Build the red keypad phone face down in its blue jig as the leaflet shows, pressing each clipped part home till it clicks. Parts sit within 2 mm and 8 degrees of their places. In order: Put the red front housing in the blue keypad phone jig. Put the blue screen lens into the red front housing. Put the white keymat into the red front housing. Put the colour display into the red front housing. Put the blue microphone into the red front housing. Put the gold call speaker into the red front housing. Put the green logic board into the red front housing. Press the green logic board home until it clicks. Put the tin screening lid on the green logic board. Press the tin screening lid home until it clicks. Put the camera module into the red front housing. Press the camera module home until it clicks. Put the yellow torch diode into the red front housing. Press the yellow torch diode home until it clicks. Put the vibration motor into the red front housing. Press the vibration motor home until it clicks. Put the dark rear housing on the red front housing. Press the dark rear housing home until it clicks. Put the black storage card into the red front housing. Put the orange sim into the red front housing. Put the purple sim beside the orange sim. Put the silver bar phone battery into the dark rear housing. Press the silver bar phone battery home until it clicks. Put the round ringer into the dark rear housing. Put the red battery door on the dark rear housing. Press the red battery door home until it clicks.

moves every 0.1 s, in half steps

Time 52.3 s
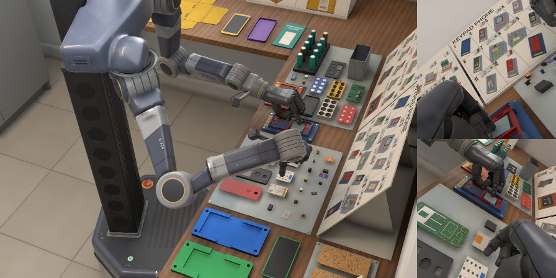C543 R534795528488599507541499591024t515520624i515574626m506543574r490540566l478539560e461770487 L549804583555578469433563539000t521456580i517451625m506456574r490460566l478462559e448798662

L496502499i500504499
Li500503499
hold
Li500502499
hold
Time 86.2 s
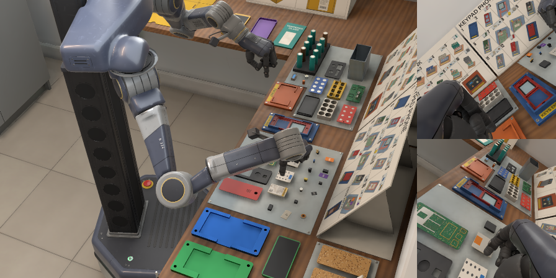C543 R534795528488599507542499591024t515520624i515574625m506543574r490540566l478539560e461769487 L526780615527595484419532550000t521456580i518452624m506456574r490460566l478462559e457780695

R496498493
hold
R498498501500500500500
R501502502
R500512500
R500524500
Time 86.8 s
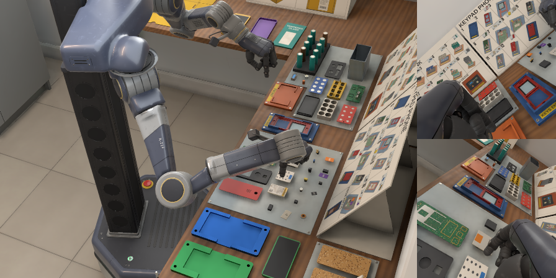C543 R534796528488599506541499591024t515520624i515574625m506543574r490540566l478539560e461770487 L526780615527595484419532550000t521456580i518452624m506456574r490460566l478462559e457780695

R498524501
R498520501
R498516501
R498512501
R498506501
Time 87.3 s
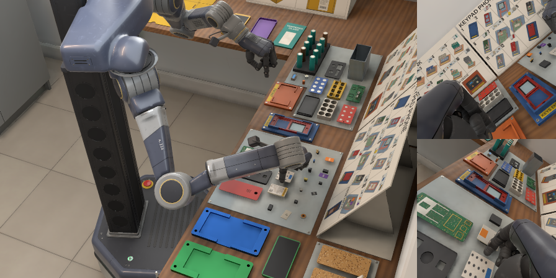C543 R534802528488599506541499591024t515520624i515574625m506543574r490540566l478539560e460772489 L526780615527595484419532550000t521456580i518452624m506456574r490460566l478462559e457780695

hold
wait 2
Rt500505500i500496500
hold
Rt500505500
Rt500504500i500496500
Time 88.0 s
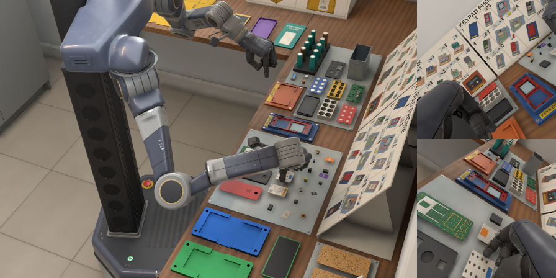C543 R534802528488599506542499591018t515524624i515571625m506543574r490540566l478539560e459772489 L526780615527595484419532550000t521456580i518452624m506456574r490460566l478462559e457780695

Rt500504500
Rt500504500i500497500
Rt500504500i500496500
Rt500504500
Rt500501500i500501500
Rt500504499i500496499r500500499l501500499
Rt501508498i501492498m500500497r500500497l501500497
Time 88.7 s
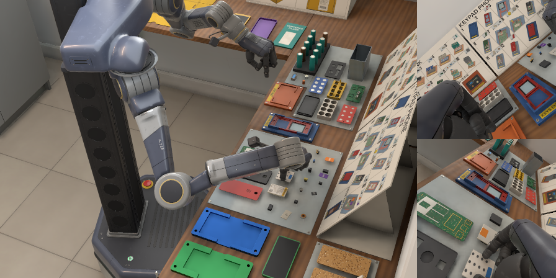C543 R534802528488599506542499591012t515529625i515569625m506543574r490540566l479539560e459772489 L526780615527595484419532550000t521456580i518452624m506456574r490460566l478462559e457780695

hold
Rm500500497r500500497l501500497
Rm500500497r500500497l501500497
Rm500500497r500500497
Rm500500497r500500497l500500498
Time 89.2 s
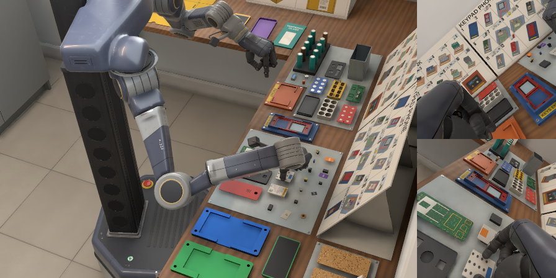C543 R534802528488599506542499591012t515529625i515569625m506544569r490540561l479539555e459772489 L526780615527595484419532550000t521456580i518452624m506456574r490460566l478462559e457780695

Rm500500497r500500497l500500498
R498496501
R498488501m500500497r500501498l500501498
R499476504
R500468513
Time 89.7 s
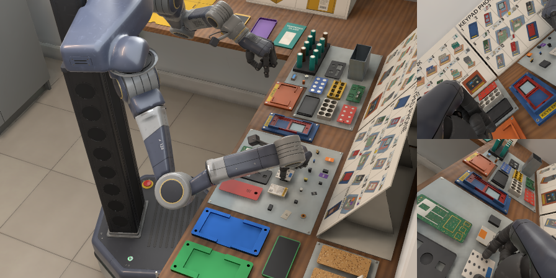C543 R534800528488599507542499591012t515529625i515569625m506544565r491540558l479540552e460771488 L526780615527595484419532550000t521456580i518452624m506456574r490460566l478462559e457781695

R501470534m500501498r499501499l500501499e514488497
R502484563e519496506
R501494584e525506517
R503500596r500501499l500501499e531508523
R504500600e534506525
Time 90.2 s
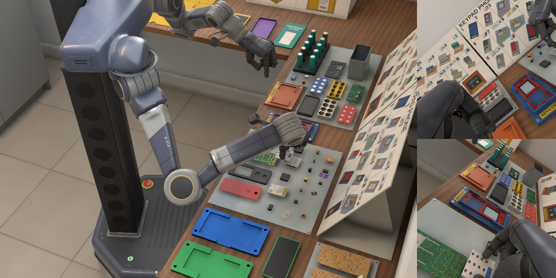C543 R535796545487599506541499591013t515529625i515569625m506545563r490541557l478541551e466771491 L526780615527595484419532549000t521456580i518452624m506456574r490460566l478462559e457780695

R502500601e537504528
R502500601r500502499e538504531
R502502601e541500533
R502502594
R502502586
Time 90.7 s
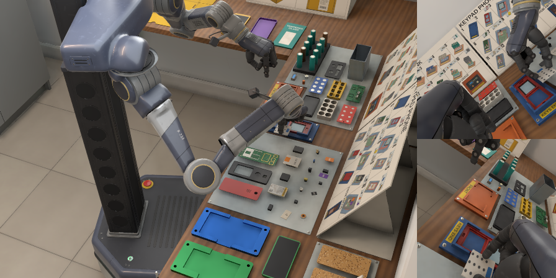C543 R536796573487599506541500591013t515529625i515569625m506545563r490543556l478542551e477771500 L526780615527595484419532550000t521456580i518452624m506456574r490460566l478462559e457780695

R502508569
R501520546
R499520523
R496510508
R498502501
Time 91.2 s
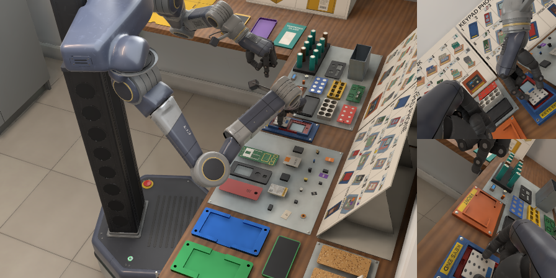C543 R536800584487599506541500591013t515529625i515569625m506545563r490543556l478542551e481772505 L526780615527595484419532549000t521456580i518452624m506456574r490460566l478462559e457780695

hold
hold
R499502498501500502500
R499506498501498502500
R499506498501498502500
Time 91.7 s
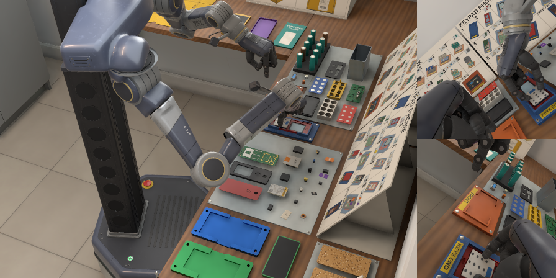C543 R537801584486599507541500591013t515529625i515569625m506545563r490543556l478542551e481772505 L526780615527595484419532549000t521456580i518452624m506456574r490460566l478462559e457780695

R498502501
hold
hold
R497500499
R497502499
hold
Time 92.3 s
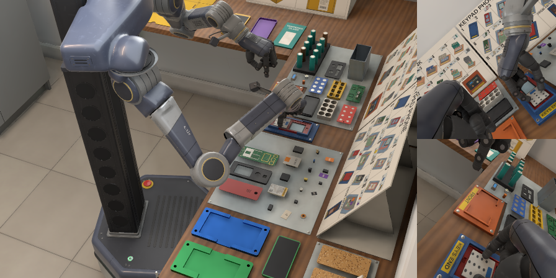C543 R537802584486599507541500591013t515529625i515569625m506545563r490543556l478542551e481773506 L526780615527595484419532549000t521456580i518452624m506456574r490460566l478462559e457780695

hold
hold
R498500501t500507498i500493498r500499501l500500501
Rt500500499i500498499m500499504r500498503l500500503
Rt500494500i500503500m500500506r500499505l501498506
Rt500492500i500505500m500498508r500498506l501498507
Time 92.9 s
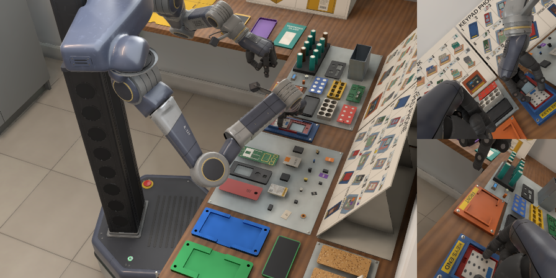C543 R537802584486599507541500591014t515528624i515569625m506544568r490542560l478541555e481773506 L526780615527595484419532549000t521456580i518452624m506456574r490460566l478462559e457780695

Rt500491500m500499505r500499504
Rt500490500i500505500m500500502r500500502l500499503
Rt500489501i500505501m500500502r500500502
Rt499489501i499506501m500500502
Rt499488501i499506501m500500503r500500502
Rt499487501i499507501r500500502
Rt499486502
Rt499486502i499508501r500499501
Rt499485502
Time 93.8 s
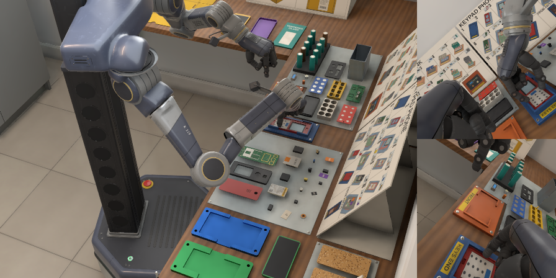C543 R537801584486599507541499591018t516524624i515571625m506543574r490541566l478539559e481773506 L526780615527595484419532549000t521456580i518452624m506456574r490460566l478462559e457780695

R499498496t499484501i499509501
R499490496i499510501
R503484490t498484501
R510480486t500503500i500498500
R517484482t500509500i500494500
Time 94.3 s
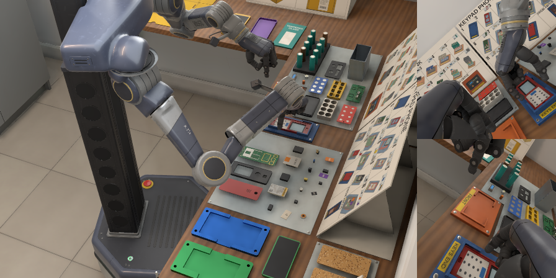C543 R538798582486599507541500591037t514509625i514580626m506543574r490540566l478539559e482771505 L526780615527595484419532550000t521456580i518452624m506456574r490460566l478462559e457780695

R521488480t501510499e513482494
R516492484t500506499
R508496491t500503500
Ri500499499
hold
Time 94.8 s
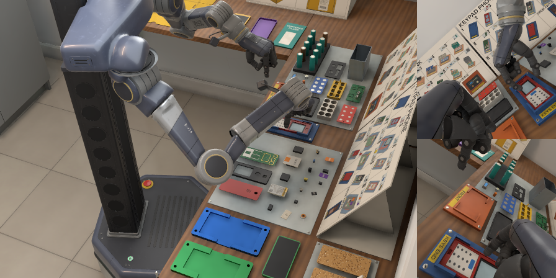C543 R542797579486599507541500591024t515520625i515574626m506543574r490540566l478539559e484769504 L526780615527595484419532550000t521456580i518452624m506456574r490460566l478462559e457780695

hold
R498500501t500499500i500502501
Rt500493501i500510502
Rt500481501i500521501
Rt500473499i500526498
Rt500475497i500522496
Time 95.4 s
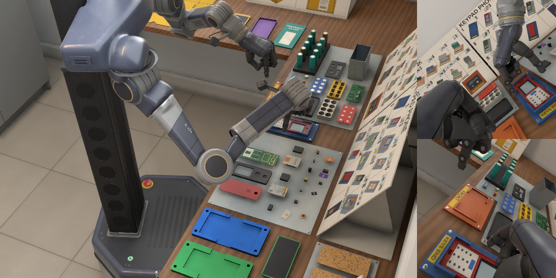C543 R542797579486599507541500591057t515498625i515597626m506543574r490540566l478539559e484769504 L526780615527595484419532549000t521456580i518452624m506456574r490460566l478462559e457780695

hold
hold
Ri501501500
hold
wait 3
R497498497t500502501i499498501
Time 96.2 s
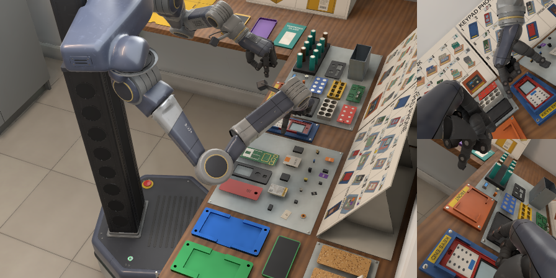C543 R542797579486599507541500591071t515488623i516605624m506543574r490540566l478539559e484769504 L526780615527595484419532549000t521456580i518452624m506456574r490460566l478462559e457780695

R496500482t500515502i499485502
R497500467t501517500i500483498
R497500454500502500500t500514499i500486497
R496502451t500508493i500490487
R495502449497502499500t501510487i501489484
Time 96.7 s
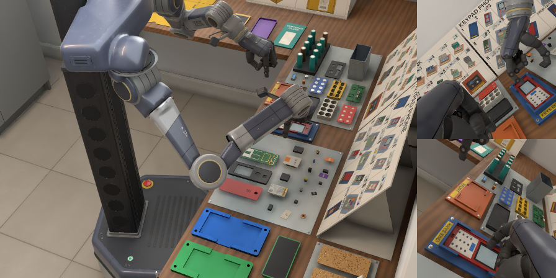C543 R541797570486599507542499591043t515506622i515586621m506543574r490540566l478539559e479770500 L526780615527595484419532550000t521456580i518452624m506456574r490460566l478462559e457780695

R495502449t501510485i501490487
R495502449500502500500t500505491i501497494e478498478
R495502449500504500500t500505494i500499499
R497502448t500502498i500499499
R497502448t500502498i500499500
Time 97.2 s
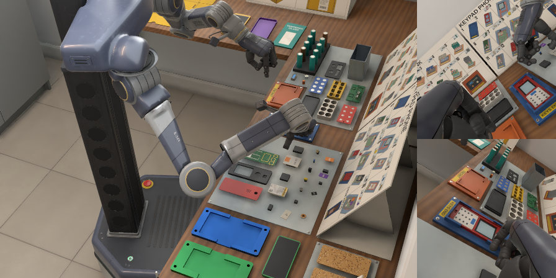C543 R540798556487599506544500590028t516517608i516576608m506543574r490540566l478539559e473771495 L526780615527595484419532550000t521456580i518452624m506456574r490460566l478462559e457780695

R497502448498502501500t500502499i500497499
R496504451t500501499i500500501
R495506455500502500500
R495508461i500501500
R499506477
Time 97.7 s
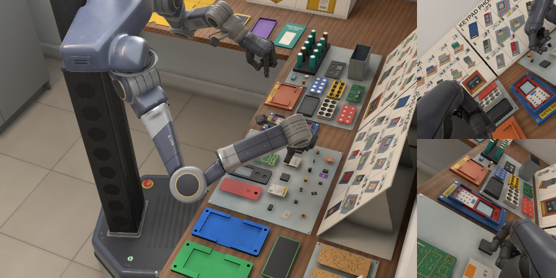C543 R540800543487599506545500589026t516518606i516576608m506543574r490540566l478539559e468771492 L526780615527595484419532550000t521456580i518452624m506456574r490460566l478462559e457780695

hold
hold
R498498501
R498500501
R500512500
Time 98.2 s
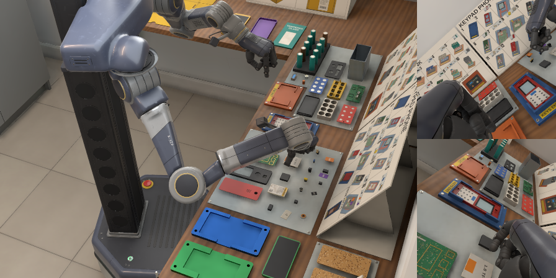C543 R540800542487599506545500589026t516518606i516576607m506543574r490540566l478539559e468771492 L526780615527595484419532550000t521456580i518452624m506456574r490460566l478462559e457780695

R502524499
R503526501e498504501
R501520502
R498514501
R497512499
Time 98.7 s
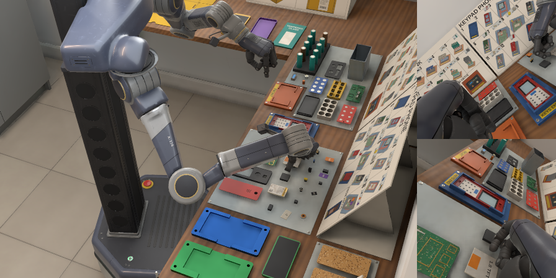C543 R541806543487599506545500589026t516518606i516576607m506543574r490540566l478539559e467773493 L526780615527595484419532550000t521456580i518452624m506456574r490460566l478462559e458781695

R497508499
hold
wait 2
Rt501504500i501495500
hold
hold
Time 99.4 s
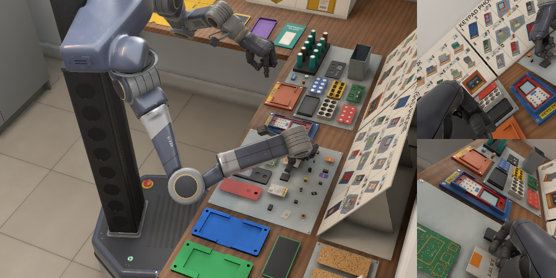C543 R541807542487599506545500589022t517521606i517572607m506543574r490540566l478539559e467773493 L526780615527595484419532550000t521456580i518452624m506456574r490460566l478462559e458781695

Rt500502500i500496500
Rt500502500i500496500
Rt500498500i500499500
Rt499501499i500498499m500500499r500500499l501500499
Rt500502499i501497499m500500497r500500497l501500497
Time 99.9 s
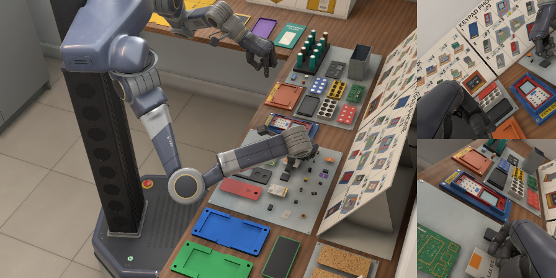C543 R541807542487599506545500589021t517521606i517570607m506543574r490540566l479539559e467773493 L526780615527595484419532550000t521456580i518452624m506456574r490460566l478462559e458781695

Rt500504499i501496499
Ri501495499m500500497r500500497
Rm500500497r500500497l500500498
Rm500500497l500500498
Rm500500497r500500497l500501498
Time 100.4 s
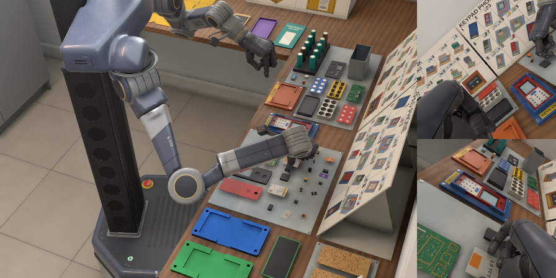C543 R541807542487599506545500589020t517522607i517570608m506543569r490540561l479539555e467773493 L526780615527595484419532550000t521456580i518452624m506456574r490460566l478462559e458781695

R498494501
R498486501m500500497r500501498l500501498
R500476506
R503468514
R506472536499498498500m500501499r499501499l500501499
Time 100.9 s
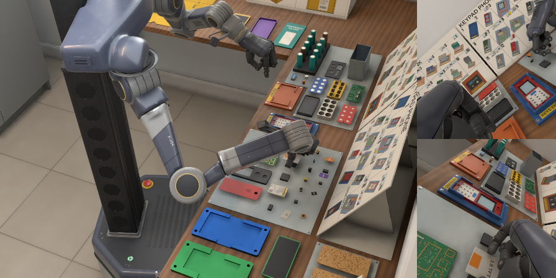C543 R541803544487599506545500589020t517522607i517570608m506543565r491541559l479540553e468772493 L526780615527595484419532550000t521456580i518452624m506456574r490460566l478462559e458781695

R511486564
R516496585e542492526
R518500597500498500500e549490532
R518502597e550490536
R516502592
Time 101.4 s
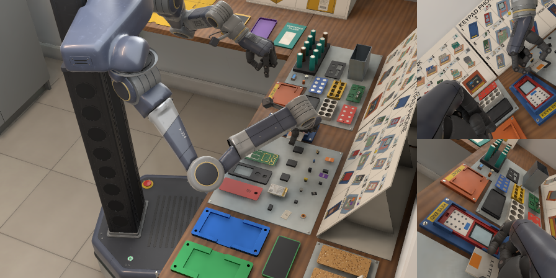C543 R546801566487599505543501590020t517522607i517570608m506544565r490541558l478541552e480769500 L526780615527595484419532549000t521456580i518452624m506456574r490460566l478462559e457781695

R513506576
R508514554
R504516530
R499508511500498500500
R498500501
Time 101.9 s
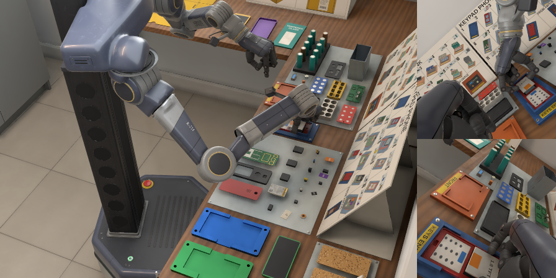C543 R548804579487599505543501590020t517522607i517570608m506544565r490541558l478541552e485769507 L526780615527595484419532550000t521456580i518452624m506456574r490460566l478462559e458781695

hold
hold
R499506498502502499500
R500510500503502501500
R498508501
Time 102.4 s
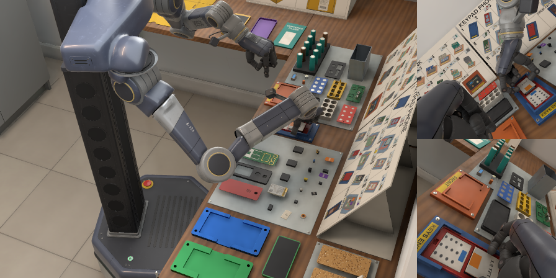C543 R548806579486599506544500590020t517522607i517570608m506544565r490541558l478541552e485770507 L526780615527595484419532550000t521456580i518452624m506456574r490460566l478462559e458781695

hold
hold
hold
Rt500501499i500497499
Rt499500500i500499500
Rt500498500i500502500
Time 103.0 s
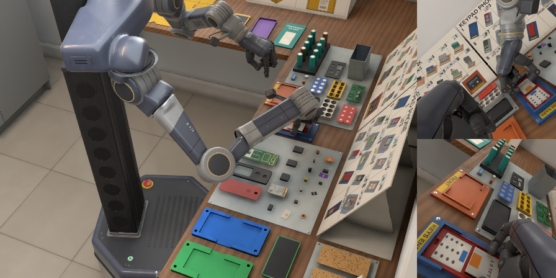C543 R548806579486599506543500590020t517522607i517570608m506544565r490541558l478541552e485770507 L526780615527595484419532549000t521456580i518452624m506456574r490460566l478462559e458781695

Rt500497500i500503500
Rt500497500i500504500
Rt500499500m500499505r500500502l501498502
Rm500500506l501498503
Ri499500499m500499507r500499506l500498506
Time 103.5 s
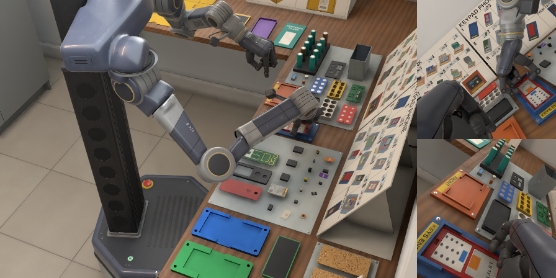C543 R548806579486599506543500590025t517519607i517574608m506544570r490541560l479539554e485770507 L526780615527595484419532549000t521456580i518452624m506456574r490460566l478462559e458781695

Rm500500505
Rr500499505
Rr500500502l501500502
R499492498m500500501r500500502
R499482498
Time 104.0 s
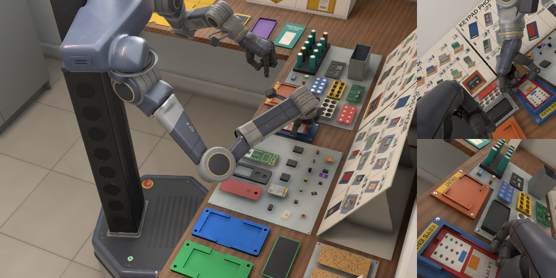C543 R548805579486599506543500590024t517519607i516574607m506543574r490540566l479539559e485770507 L526780615527595484419532550000t521456580i518452624m506456574r490460566l478462559e458781695

R504474494
R513470487
R517470482
R519472481
R514480485
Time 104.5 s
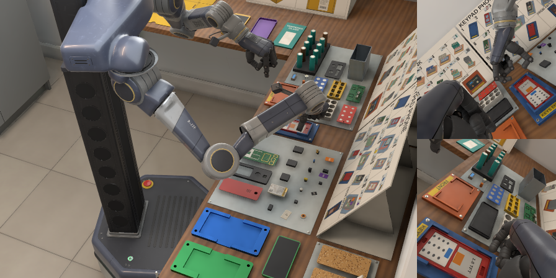C543 R552798575486599506543500590024t517519607i516574607m506543574r490540566l479539559e488766506 L526780615527595484419532549000t521456580i518452624m506456574r490460566l478462559e458781695

R506490494
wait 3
Rt500500501i500501502
R497498499t500496508i498507510
Rt501486515i498519516
Rt500475515i499525514
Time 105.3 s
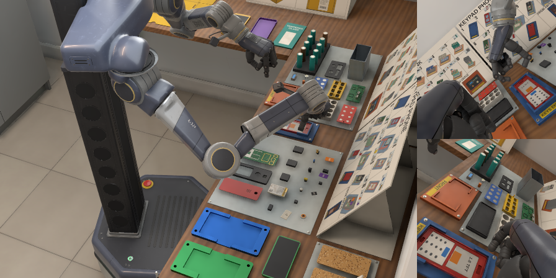C543 R553797575486599506543500590033t517515615i514582618m506543574r490540566l479539559e488765506 L526780615527595484419532550000t521456580i518452624m506456574r490460566l478462559e458781695

Rt499475509i501520507
Rt500481502
Rt498492499i501505499
Ri500503499
Rt498499500
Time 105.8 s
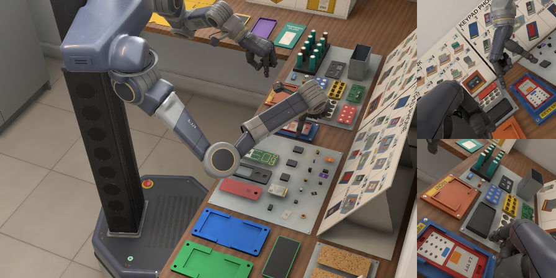C543 R553797575486599506543500590070t516489623i515604624m506543574r490540566l479539559e488765506 L526780615527595484419532550000t521456580i518452624m506456574r490460566l478462559e458781695

R500500494t499507501i499491501
R502500480499500498500t500516501i500488501e496494489
R503498472499500496500t500513501i500488501
R504498469t500510501i500494499
R504500469499500496500t500503499i500492499
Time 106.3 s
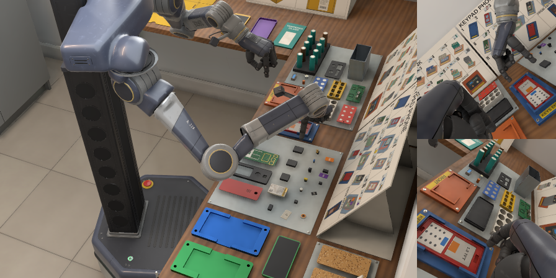C543 R554797569488599506543500590049t515503626i515591626m506543574r490540566l479539559e487764504 L526780615527595484419532550000t521456580i518452624m506456574r490460566l478462559e457781695

R504500469499500496500t500502498i500489500
R502498468499500496500t500507499i500489500
R502498468499498496500t500510500i500488500
R504498469499498496500t500511500i500488500
R504500469499500496500t500511500i500488500
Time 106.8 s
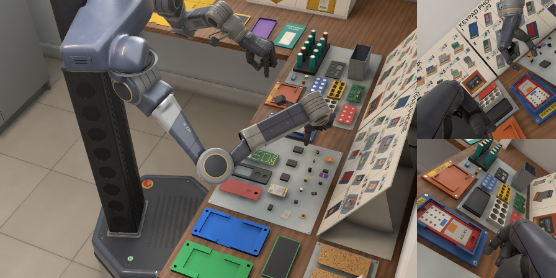C543 R556797561491600505543499590031t515512625i515574626m506543574r490540566l479539559e485765501 L526780615527595484419532549000t521456580i518452624m506456574r490460566l478462559e457781695

R504500469498500494500t500509500i500487500
R504498469t500509500i500494500
R504498469499500496500t500510500i500494500
R504498469497500497500t500511500
R502500470497500497500t500502499i501494499e494492487
